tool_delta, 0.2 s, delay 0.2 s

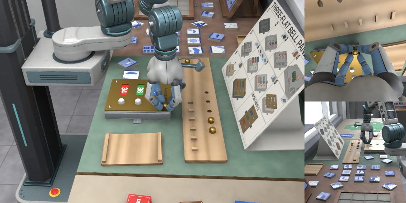R 21 669 901, 0 100 0, -84 0 -55, 24, tips 0 -21 158, 21 0 157, 0 21 158, -21 0 157. Base. Camera 725, -2 59 80, 100 3 0

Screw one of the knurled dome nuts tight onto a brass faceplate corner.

R500500500500500389499t500500500i500500500m500500500r500500500 B500500500
